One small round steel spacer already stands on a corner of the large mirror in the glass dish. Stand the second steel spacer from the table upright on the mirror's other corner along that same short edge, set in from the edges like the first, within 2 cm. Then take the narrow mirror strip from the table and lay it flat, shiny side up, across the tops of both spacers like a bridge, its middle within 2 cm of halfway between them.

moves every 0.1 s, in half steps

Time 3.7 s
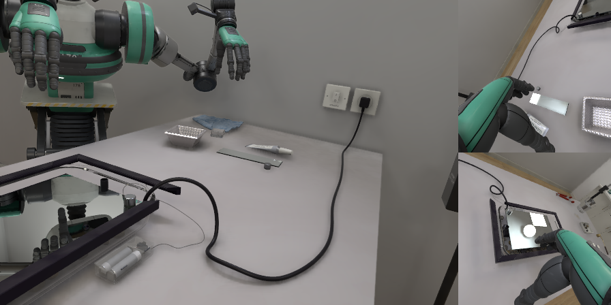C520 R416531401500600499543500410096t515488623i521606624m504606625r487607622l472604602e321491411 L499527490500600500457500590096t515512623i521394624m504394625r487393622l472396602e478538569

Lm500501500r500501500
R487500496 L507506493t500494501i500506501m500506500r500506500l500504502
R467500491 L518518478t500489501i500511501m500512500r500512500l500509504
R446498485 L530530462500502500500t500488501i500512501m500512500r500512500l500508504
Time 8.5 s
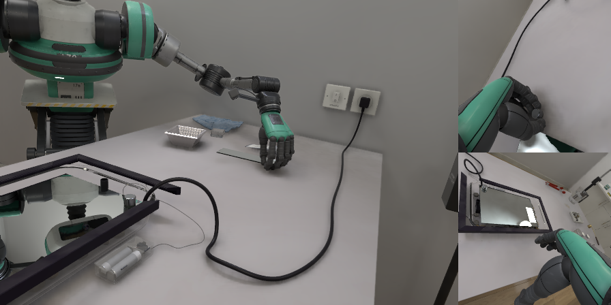C520 R383531391500600500543500410096t515488623i521606624m504606625r487607622l472604602e287497421 L533580448500600500465500594017t515471625i521439626m504439625r488439622l472434610e489539546

Lt500495500i500505500m500505500r500505500l500506499
Lt500494500i500506500m500505500r500505500l500506499
Lt500497499i500502499m500500499r500505500l500507500
Lt501493498i500503499m500501499
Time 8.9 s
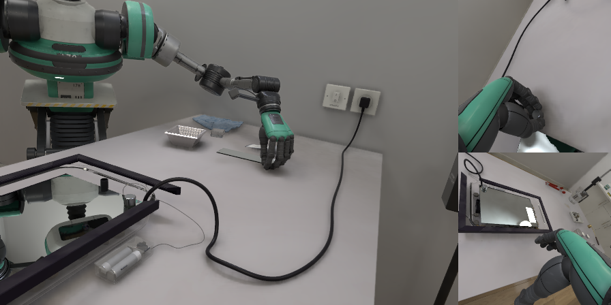C520 R383531391500600500543500410096t515488623i521606624m504606625r487607622l472604602e287497421 L533580448500600500465500594013t515470625i521442626m504441626r488445622l472442609e489539546

Lt501488496i500505497m500502498
Lt501491497i500504498
L499496499i499506498m500504499r500502500l500502500
L494482497
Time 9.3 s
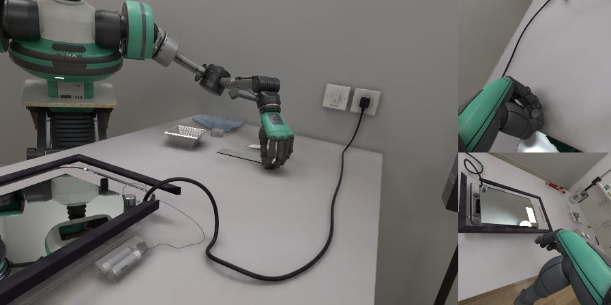C520 R383531391500600500543500410096t515488623i521606624m504606625r487607622l472604602e287497421 L533579448500600500465500594012t515468624i521441625m504441625r488447622l473445610e489539546

L488464492
L477446484500504500500
L462438476500506500500
L442436462500512500500
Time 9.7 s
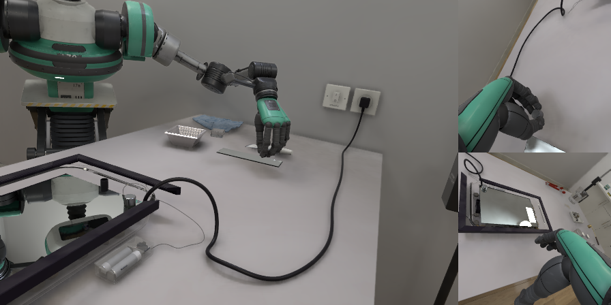C520 R383531391500600500543500410096t515488623i521606624m504606625r487607622l472604602e287497421 L527569444500600500468500595012t515468624i521442625m504442626r488448622l473446609e491536545

L425446449500514500500
L413458441500516500500
L410470438499518501500
L409480437499520501500
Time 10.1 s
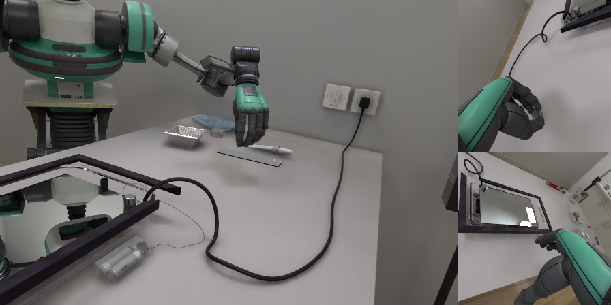C520 R383531391500600500543500410096t515488623i521606624m504606625r487607622l472604602e287497421 L510561432500600500480500598012t515468624i521442625m504442626r488448622l473446609e491538536

L406488437500520500500
L404490435500520500500
L404490435500520500500
L407490435499520501500
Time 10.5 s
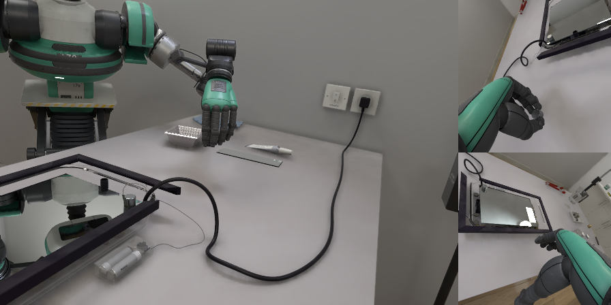C520 R383531391500600499543500410096t515488623i521606624m504606625r487607622l472604602e287497421 L490559419500600500494500600012t515468624i521442625m504442626r488448622l473446609e489542522

L407492435499522501500
L407492435499522501500
L406492437500520500500
L406490437500520500500t500492498
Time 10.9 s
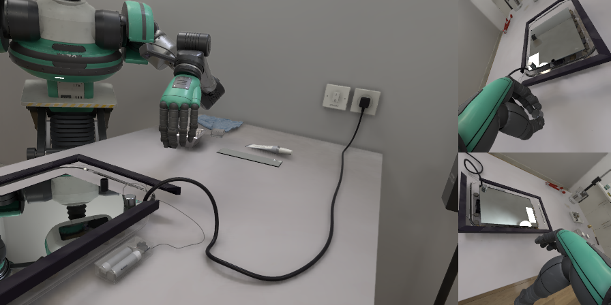C520 R383531391500600499543500410096t515488623i521606624m504606625r487607622l472604602e287497421 L471557405500600500509500600012t515468624i521442625m504442626r488448622l473446609e484544507

L404490435500520500500
L404492435497520500500
L407492435497518500500
L407494435500516500500t500490498m501504498
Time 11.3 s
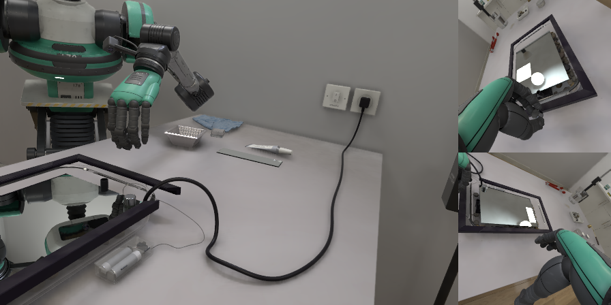C520 R383531391500600499543500410096t515488623i521606624m504606625r487607622l472604602e287497421 L452556392500600500522500597012t515468624i521442625m504442626r488448622l473446609e476543491

L407498438500516500500t500489497i500507498
L415510442499514501500t501488497
L426520450497510500500m500505498
L448530465
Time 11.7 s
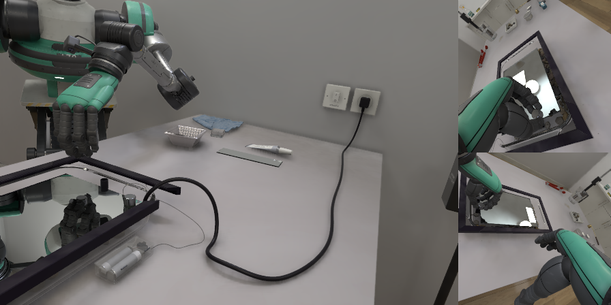C520 R383531391500600500543500410096t515488623i521606624m504606625r487607622l472604602e287497421 L435559380500600500531500595011t514468624i521442626m504441625r488448622l473446609e466541479

L470534480
L488524492
L497510497t501492498i499505498m500504498
hold
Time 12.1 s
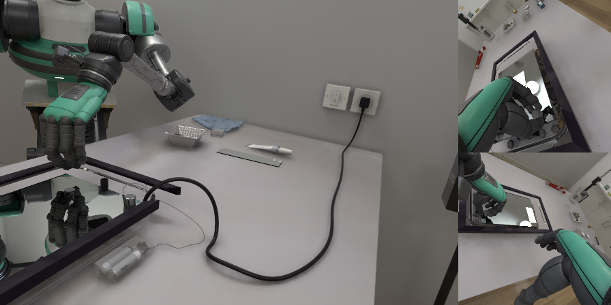C520 R383531391500600500543500410096t515488623i521606624m504606625r487607622l472604602e287497421 L433563378500600500531500595011t514468624i521442625m504442625r488448622l473446609e463542477

hold
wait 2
L501498501
L501496501
hold
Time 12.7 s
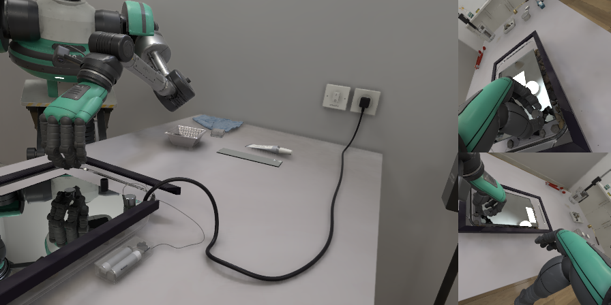C520 R383531391500600500543500410096t515488623i521606624m504606625r487607622l472604602e287497421 L433563379500600500531500595012t514468624i521442625m504442625r488448622l473446609e463542478

hold
hold
L494508497
L490518496
L489526498
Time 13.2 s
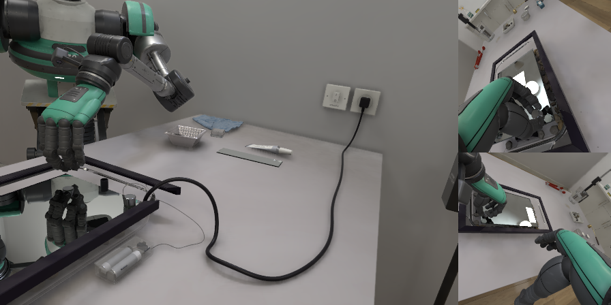C520 R383531391500600500543500410096t515488623i521606624m504606625r487607622l472604602e287497421 L432564378500600500531500595012t514468624i521442625m504442625r488448622l473446609e462543477

L493526499
L496522499
L499516501
L500508500
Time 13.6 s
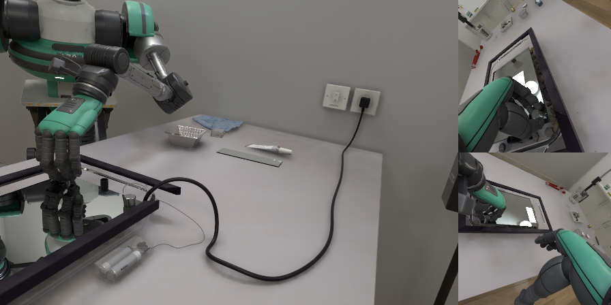C520 R383531391500600500543500410096t515488623i521606624m504606625r487607622l472604602e287497421 L431569378500600500531500595011t514468624i521442625m504442625r488448622l473446609e461544478

Lt501494499i500504499m501503499
R500500500 Lt501498500i500501500m500501500
L500504500t500501500i500499500m500499500r500499500l500499500
Lt500501500i500499500r500498500l500498500
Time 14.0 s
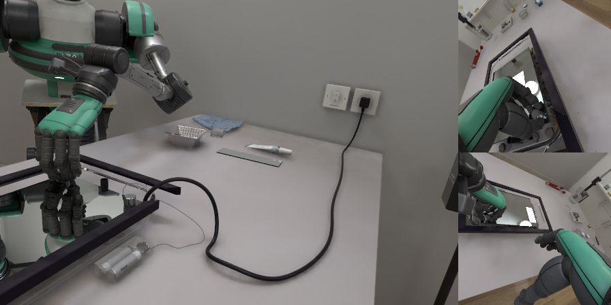C520 R383531391500600500543500410096t515488623i521606624m504606625r487607622l472604602e287497421 L431568378500600500531500595013t514469624i521441626m504440626r488447622l473445609e461544478

Lt500502500i500498500m500498500r500497500l500497500
Lt500503500i500497500m500498500r500497500l500497500
Lt500507500i500493500m500493500r500493500l500494500
Lt501510500i500489500m500491500r500487500l500491500
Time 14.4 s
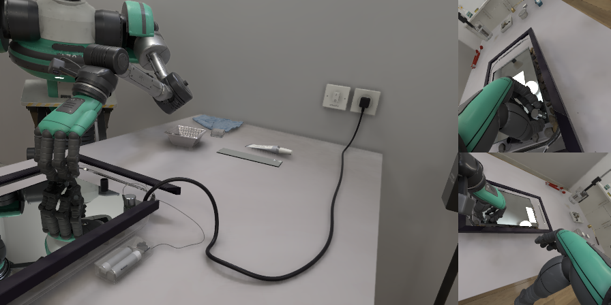C520 R383531391500600500543500410096t515488623i521606624m504606625r487607622l472604602e287497421 L431569378500600500531500595021t514473624i521438625m504436625r488442622l473440609e461544478

Lt501506500i500489500r500489500l499488500
L501502501t501501500i500490500m500494500r500491500l500490500
L501500501t500498500
L501488501i500496500m501497500
